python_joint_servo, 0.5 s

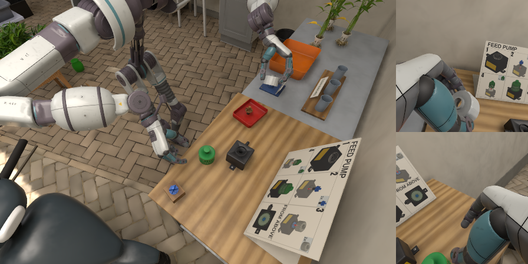R joints 20 88 -26 143 15 -66 150, 540 -358 987, 54 41 -74, 50 -86 -11, 28, tips 22 25 153, 22 91 155, 9 54 92. L joints 110 60 -96 127 42 -49 116, 675 92 1104, 17 -64 -75, -97 -26 0, 50, tips 21 -21 153, 29 -92 154, 5 -91 154. Torso joints 499. Base. Camera 820 -619 1674, -35 44 -82, 81 58 -3
right.servo_j([0.342, 1.530, -0.460, 2.489, 0.264, -1.158, 2.625])
right.gripper.move(0.028)
right.move_thumb(0.022, 0.025, 0.153)
right.move_index(0.022, 0.091, 0.155)
right.move_middle(0.009, 0.054, 0.092)
left.servo_j([1.914, 1.056, -1.681, 2.224, 0.725, -0.850, 2.017])
left.gripper.move(0.050)
left.move_thumb(0.021, -0.021, 0.153)
left.move_index(0.029, -0.092, 0.154)
left.move_middle(0.005, -0.091, 0.154)
torso.move(0.499)
base.move(0.000, 0.000, 0.000)

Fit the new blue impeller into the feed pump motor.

right.servo_j([0.359, 1.783, -0.687, 2.397, 0.140, -1.003, 2.998])
right.gripper.move(0.027)
right.move_thumb(0.022, 0.024, 0.153)
right.move_middle(0.009, 0.055, 0.093)
left.servo_j([1.917, 1.055, -1.680, 2.224, 0.727, -0.852, 2.016])
left.gripper.move(0.035)
left.move_thumb(0.023, -0.058, 0.144)
left.move_index(0.029, -0.069, 0.149)
left.move_middle(0.006, -0.079, 0.151)
